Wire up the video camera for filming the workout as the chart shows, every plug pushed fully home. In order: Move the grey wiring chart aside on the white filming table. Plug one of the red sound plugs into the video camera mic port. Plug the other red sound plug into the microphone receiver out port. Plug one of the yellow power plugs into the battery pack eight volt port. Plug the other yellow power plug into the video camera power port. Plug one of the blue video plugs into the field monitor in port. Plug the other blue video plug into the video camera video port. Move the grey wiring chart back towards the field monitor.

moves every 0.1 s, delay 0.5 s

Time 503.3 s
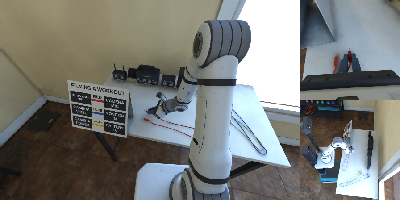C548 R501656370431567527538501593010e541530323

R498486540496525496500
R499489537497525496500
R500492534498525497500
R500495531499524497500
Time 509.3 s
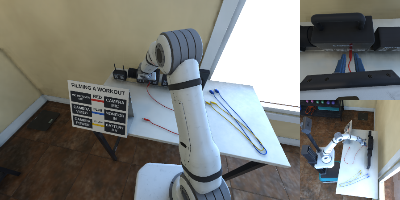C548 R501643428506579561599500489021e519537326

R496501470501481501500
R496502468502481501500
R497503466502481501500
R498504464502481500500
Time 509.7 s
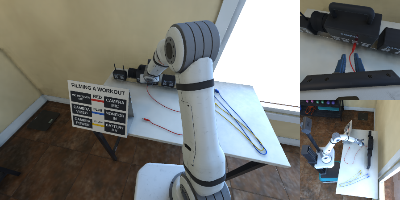C548 R499641419488578561599502517021e524530320

R498505462502481500500
R498507461502481500500
R498509460501481500500
R499511458501481500500
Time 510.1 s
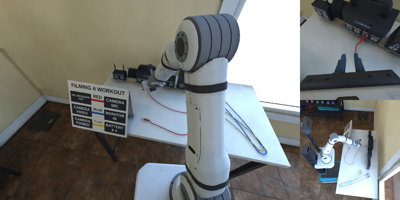C548 R497641406470577557590503544021e529526314

R500513457501481500500
R501515456500482500500
R501515458499483499500
R501514462499484499500
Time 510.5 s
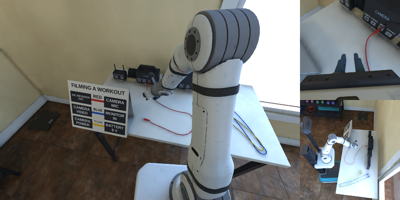C548 R496644390455575549574501567021e532523309

R502511469499488500500
R502508478499491500500
R501505488
R500502496
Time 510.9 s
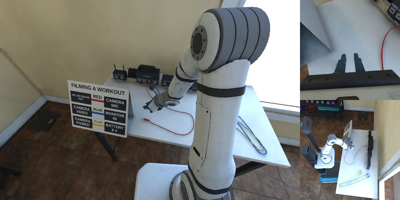C548 R496649371444575535553500585021e535522308

hold
hold
R500512500500497500500
R500523499501495500500
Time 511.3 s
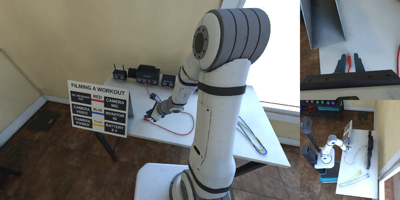C548 R497654359439575525538500592021e536523309

R500523500
R501515500
R501509500
R500507501
hold
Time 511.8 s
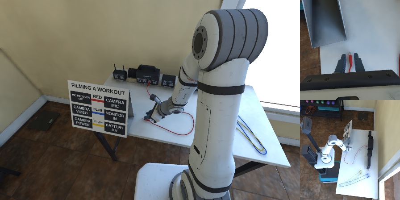C548 R497656359439575524536500593021e536524312

R500502499500500500478
hold
hold
R500502500
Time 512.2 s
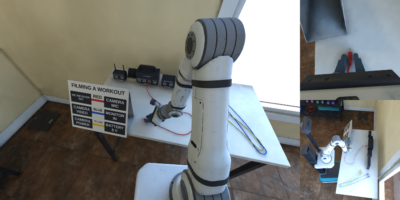C548 R497663359438575523534500594021e536529320

hold
hold
hold
hold
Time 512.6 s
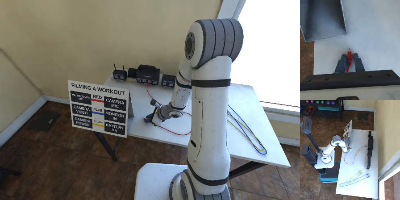C548 R497664359437575523534500594020e536530321

R499488505500501500500
R497475510500503500500
R494471518501505500500
R491475528501508500500
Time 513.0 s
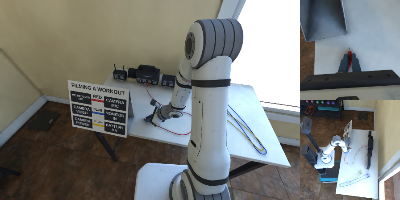C548 R497664359437575522534500594009e536530321

R488480540501511501500
R485482546501514502500
R483484549501515502500
R482485550501516501500
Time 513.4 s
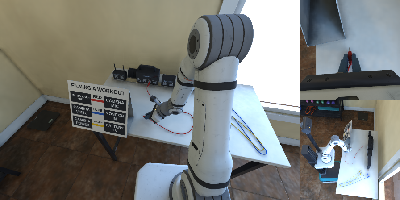C548 R496657361438575524537500593009e536526316

R480488550501517501500
R478489548500518501500
R477492547499518500500
R476494545499518500500
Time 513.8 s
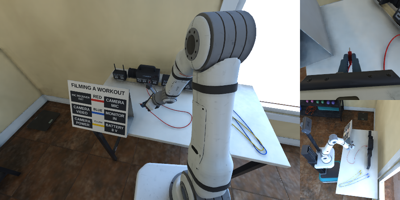C548 R491649379442573536552500585009e533524312

R475495542499519500500
R474496539499519500500
R474498535499518499500
R474499533499518499500
